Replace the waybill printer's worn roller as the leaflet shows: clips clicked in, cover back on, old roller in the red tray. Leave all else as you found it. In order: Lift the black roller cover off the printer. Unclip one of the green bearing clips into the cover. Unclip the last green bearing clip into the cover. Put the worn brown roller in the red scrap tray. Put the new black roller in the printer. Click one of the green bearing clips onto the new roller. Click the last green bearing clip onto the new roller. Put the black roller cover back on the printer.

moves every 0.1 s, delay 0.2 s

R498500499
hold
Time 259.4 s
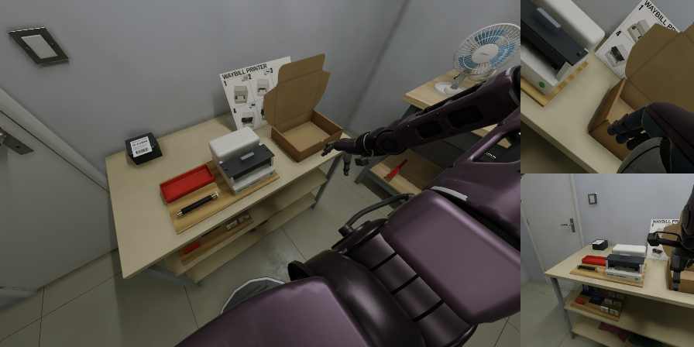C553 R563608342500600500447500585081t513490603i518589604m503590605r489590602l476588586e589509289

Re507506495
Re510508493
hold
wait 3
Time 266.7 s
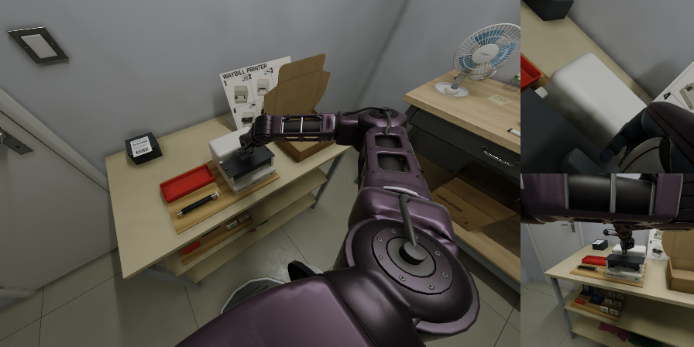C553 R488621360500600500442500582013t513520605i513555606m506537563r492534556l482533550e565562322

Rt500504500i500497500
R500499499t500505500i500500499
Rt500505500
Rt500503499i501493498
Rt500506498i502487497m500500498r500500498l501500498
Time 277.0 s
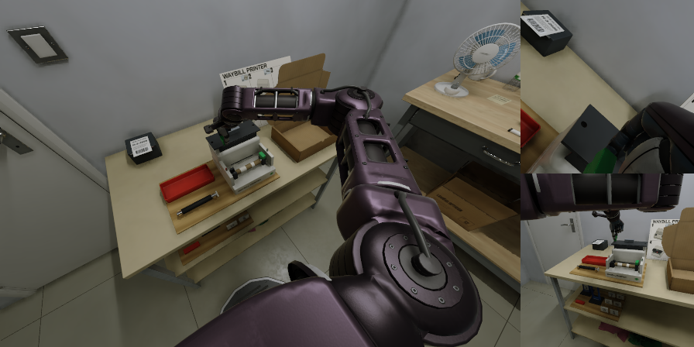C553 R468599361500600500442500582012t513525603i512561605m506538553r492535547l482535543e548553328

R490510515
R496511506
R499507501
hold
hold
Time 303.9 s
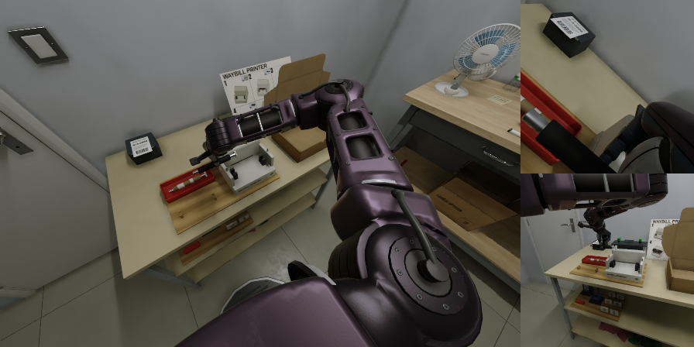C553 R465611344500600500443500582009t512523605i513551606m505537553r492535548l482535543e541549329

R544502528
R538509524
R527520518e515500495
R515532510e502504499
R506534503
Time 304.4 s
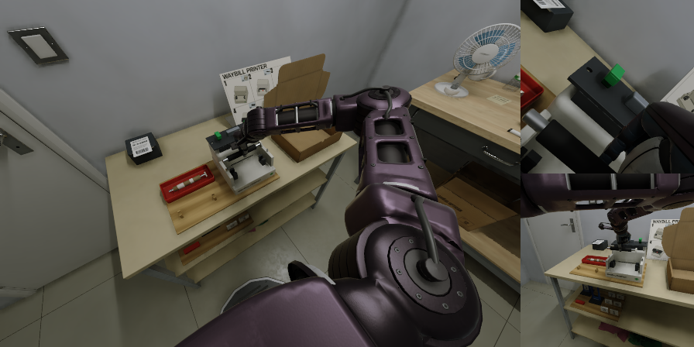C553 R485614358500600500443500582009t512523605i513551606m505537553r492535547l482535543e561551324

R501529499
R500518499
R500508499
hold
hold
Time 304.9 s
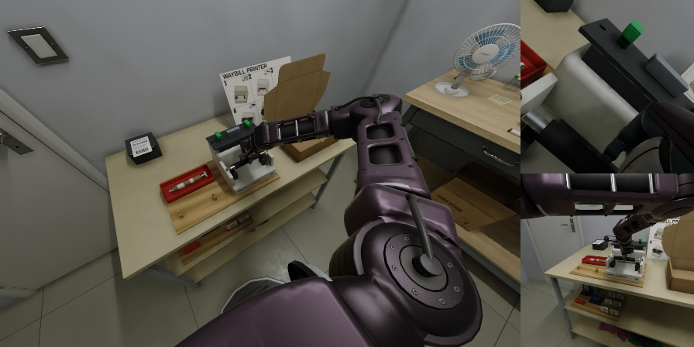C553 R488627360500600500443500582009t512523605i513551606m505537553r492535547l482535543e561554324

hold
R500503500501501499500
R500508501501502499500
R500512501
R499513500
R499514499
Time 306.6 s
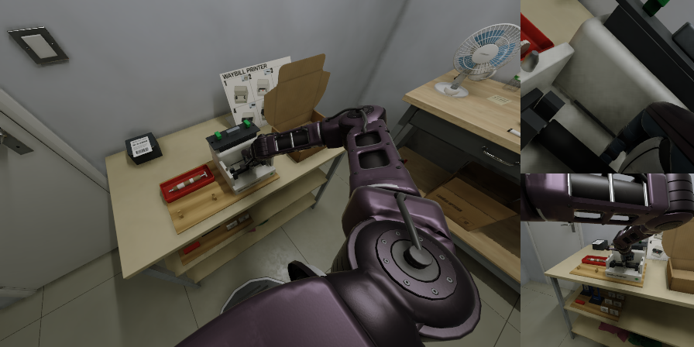C553 R488637361501600501445500583009t513523604i513551606m505538552r491536547l482535543e558561325

Rt500496500i499504500
Rt500490500i499513499m500500502r500500502l500500501
Rt500483500i499520499m500499504r500498503l501497503
Rt500489500i500515500m500500503r499499505l500499503
Rm500500505r499499503l500499505
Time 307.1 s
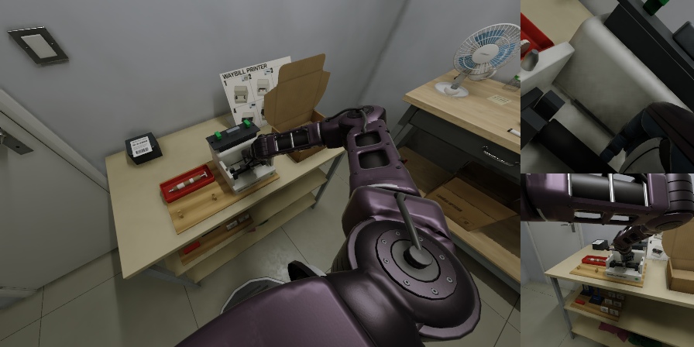C553 R489638361501600501445500583021t512515604i512560605m505537554r492535548l482535543e558561325

Rm500500505r500499502
Rr500500502l500499503
Rm500500502r500500502
Rm500500501
Rr500500501l501500501
Rr500501501
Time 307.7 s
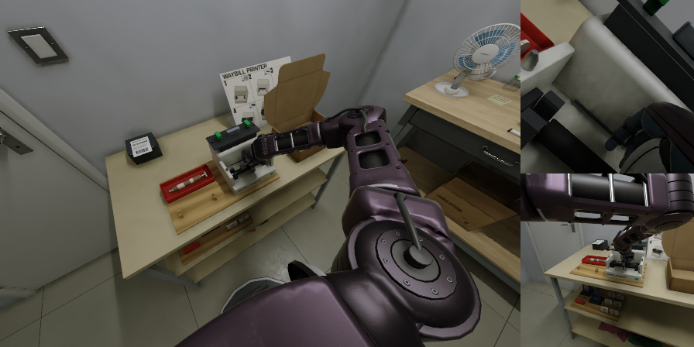C553 R488638361501600501445500583035t512506604i512572606m505537562r492533554l482533549e558561325

R500494499
R500483499
R499468499e506481500
R499453499e509474499
R500443499e513471497
R500439498e512472495
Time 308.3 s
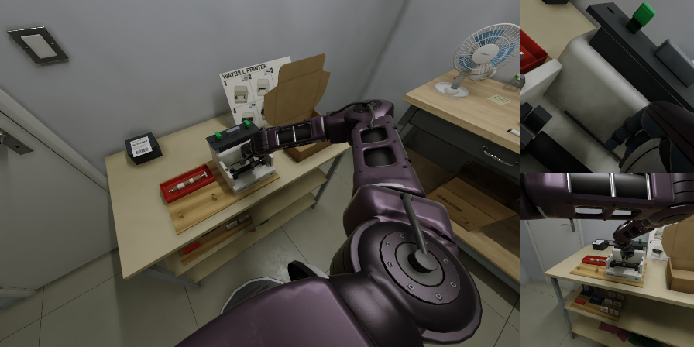C553 R488629361501600501445499583035t512506604i512572606m505537562r492534555l482533550e560558325

R495442501e506474497
R487448504e494476501
R475461510499499500500
R461477516
R451489521500499500500
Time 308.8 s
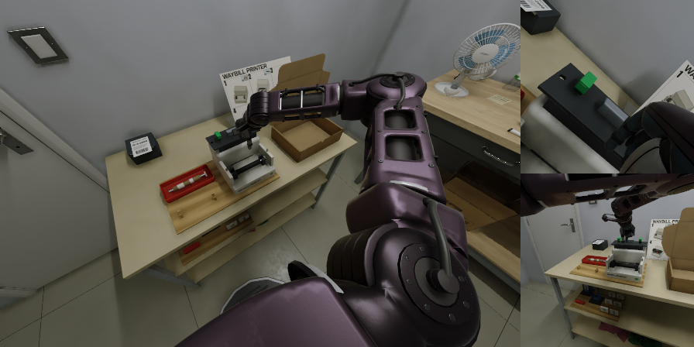C553 R485602362500600501445499583035t512506604i512572606m505537562r492534555l482533550e563544324

R448497522500499500500
R456500519
R467501513
R481500507501500501500
R492500502
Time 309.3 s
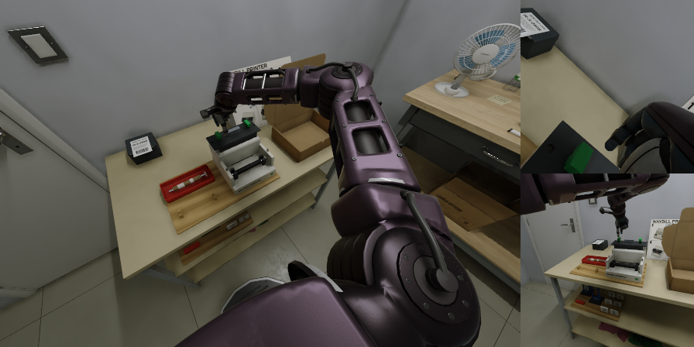C553 R463598372501600499443501582035t512506604i512572606m505537562r492534555l482533550e538542328

R498499500
hold
hold
R499509499500499500500t500505500i500496500
R500517499500498500500e498506501
R500521499t500505500i500496500
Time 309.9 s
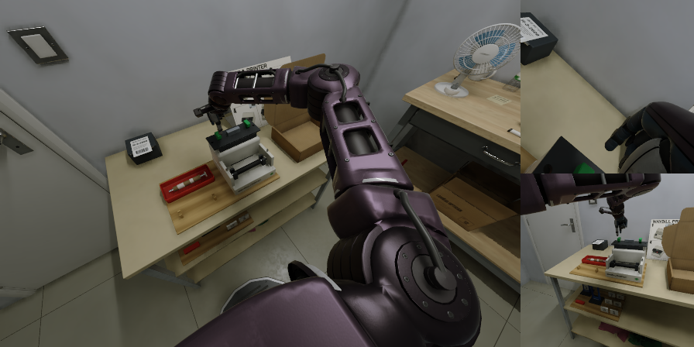C553 R460598373500600500443500582035t512507604i512572606m505537562r492534555l482533550e536543329

R500517499t500504500i500495500
R500510498t500504500i500495500
Rt500504500i500495500
Rt500504500i500494500
Rt500504500i500494500
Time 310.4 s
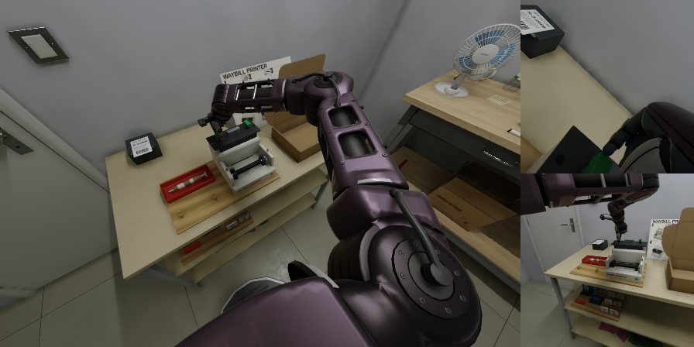C553 R460606373500600500442500581024t513514604i512564606m505537562r492534555l482533550e535546329

Rt500504500i500494500
Rt500504500i500493500
Rt500501500i500497499
Rt501512497i502487496m500500499r500500499l500500499
R499500499t502524493i504477491m500500497r500500497l500500498
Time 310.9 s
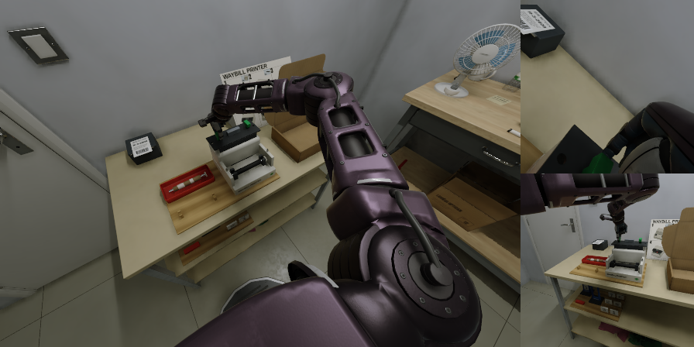C553 R460606373500600500442500581017t513518605i512557606m505537562r492534555l482533550e535546329

Rt503532488i505471487
Rt503530489m500500497r500500498l501500498
R500494498t505540480i507462477m500500497r500500498l501500498
R501486496t506543477i508459473r500500498
R506482489t507545475i509457471m500500497r500500498l500500498
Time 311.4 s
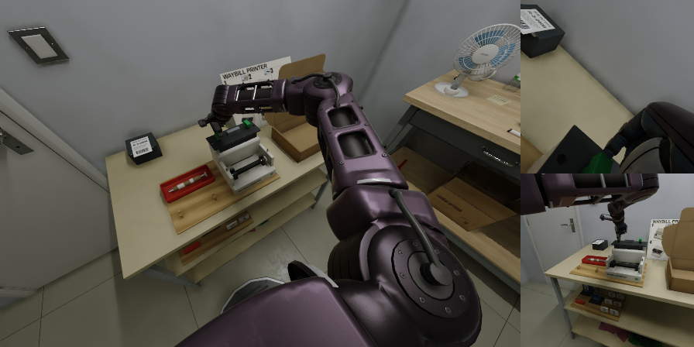C553 R460606373500600500442500581014t512520604i514556605m506537559r492534552l482533548e535547329

R512486477i510456470r500500498l500500498
R520492466500501500500t506542476i510454469m500500498r500500498
R525499456t505539477i511452468m500500498r500501498l500500498e534495495
R525510456500501500500t505537478m500501498e532499494
R521523463
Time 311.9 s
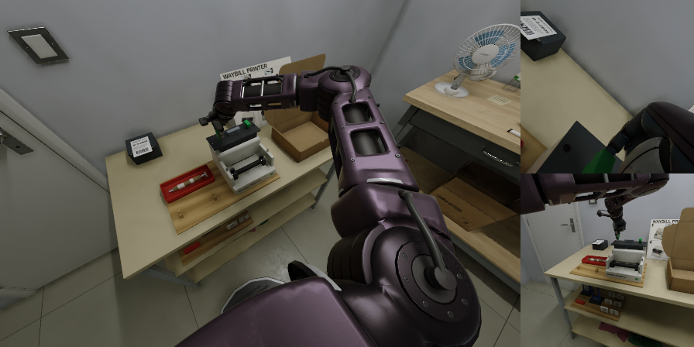C553 R465601366500600500442500582011t514525603i512561605m506537555r492534549l482533545e543543328

R513536475
R506545487t504536479i512450468r499501499l500501500
R502544495
R500534498
R499519498
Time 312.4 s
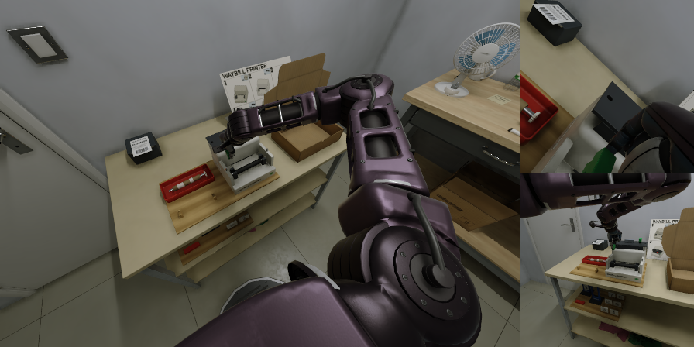C553 R474612351500600500443499582011t514526603i512561605m506538553r492535548l482533544e552548327

R499508498r500501499l500501499
R500501499500501500500
R500499499
hold
R500500499
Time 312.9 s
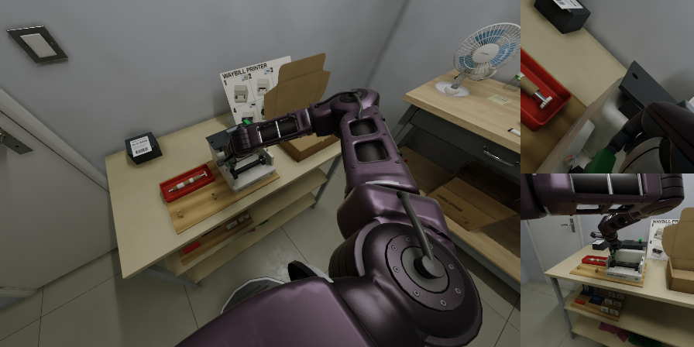C553 R474622351500600500443500582011t514526603i512561605m506538553r491536547l482535543e551553327

R501503497500497500500
R502507495500496501500e504500499
R502510495500496501500
R502511496500497500500
R501512498
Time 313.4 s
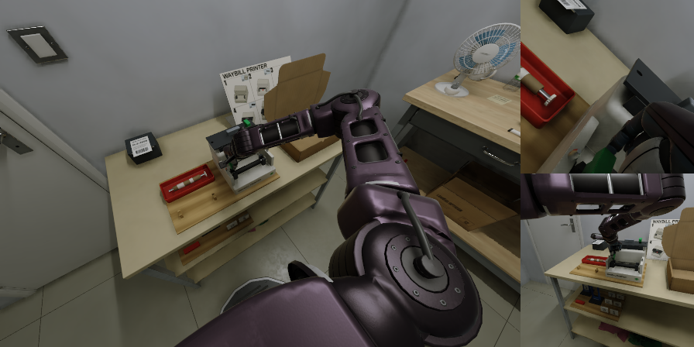C553 R475624350499600500441500580011t514526603i512561605m506538553r491536547l482535543e552554327

R500512498
R499512499
R499512499t503536480i511449467
R500512499
R500516499499500500500
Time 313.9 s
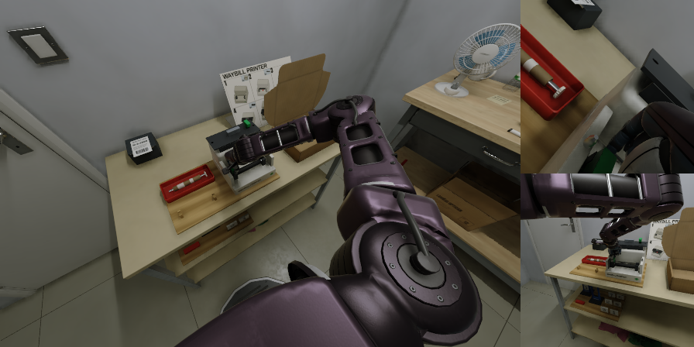C553 R475630350499600500439500579011t513526603i512561605m506538553r491536547l482535543e551557327

Rt507538477i511451471
hold
R500514500
hold
hold
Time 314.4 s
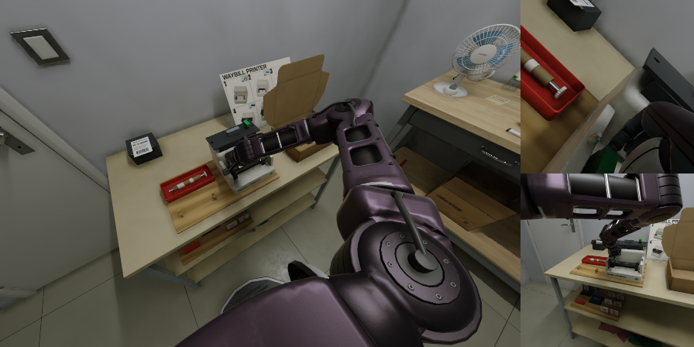C552 R474631351498600500439498579010t512527602i512562604m506538553r491536547l482535543e550558328

hold
R500509501
R500504501
R500500501
R500497500
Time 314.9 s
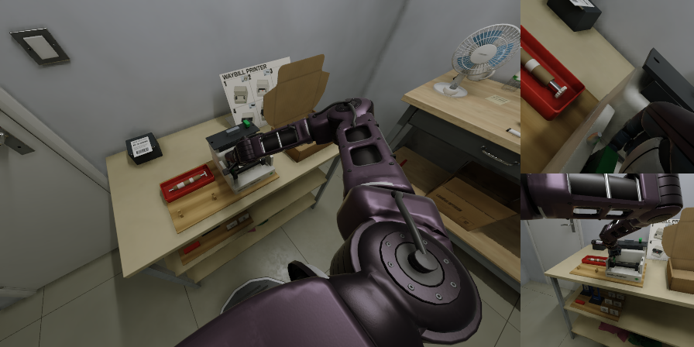C552 R475631351498600500439499579010t512527602i512563604m506538553r491536547l482535543e551558328

R499496500
hold
hold
R499498500t504530485i508459483
R499499500t501511496i502485497
Rt500499500i500501500
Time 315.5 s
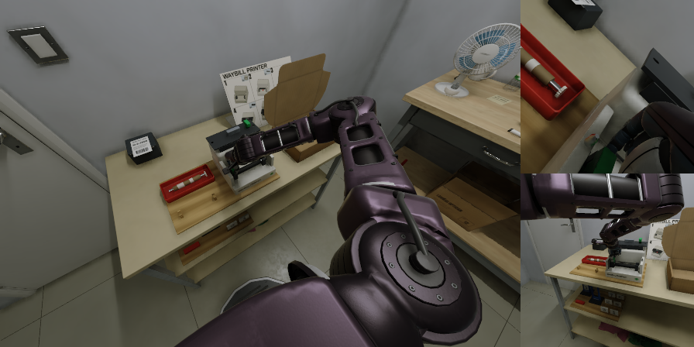C553 R475630349499600499439500579011t513526603i512562605m506538553r491536547l482535543e552557327

Rt500499499i500505499
Rt500497500i500506500
R500498499t500483500i500514500m500499504r500499504l500499503
R500490499t500481501i500509501m500499506r500499503
R500478498t500488501i501502501m500499506r500498505l501499505
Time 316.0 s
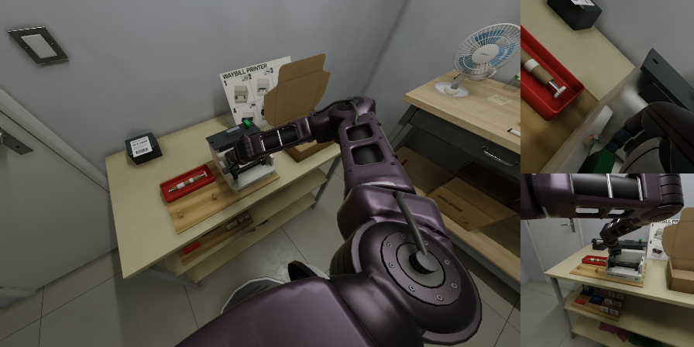C553 R475630350499600499439500579018t512521603i512567605m506538553r491536547l482535543e551557327

R499463498i501497500m500500505r500500503e506477500
R500451499t500501500r500501503l500500502e507471498
R500446501m500500502r500500502l500500501e509469497
R501447504l500500501
R504456514500501499500l501499502
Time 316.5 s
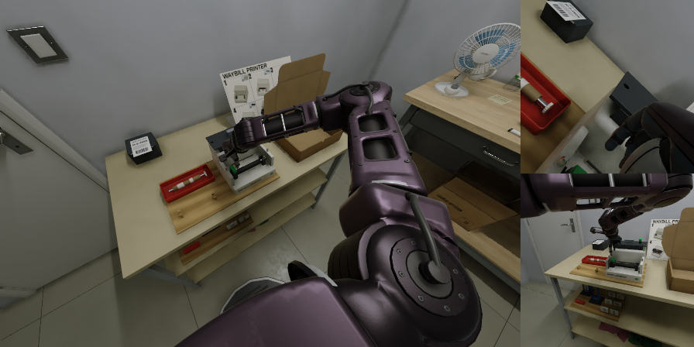C553 R475611350499600499439500579034t512507604i513571605m506536561r491535553l482534548e555547326

R508467527m500500501r500500501l500500501
R511482540r500500501l500500501
R513493548501502500500
R515499553r500499501
R515500553501502499500
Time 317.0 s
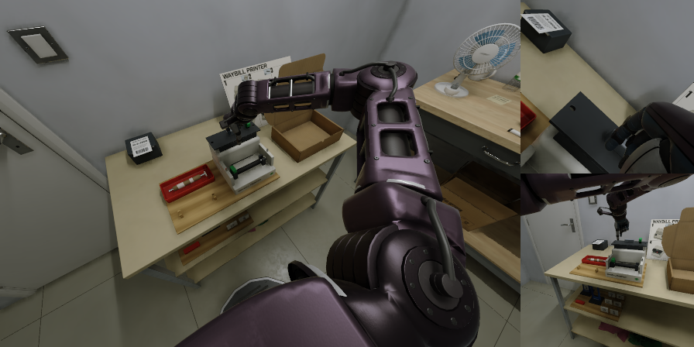C553 R479598363499600499440500580034t512507604i513572605m506536562r492535555l482533550e557540325

R514501550501502499500e486503504
R513500545
R510501534501502500500
R507500523
R503500511
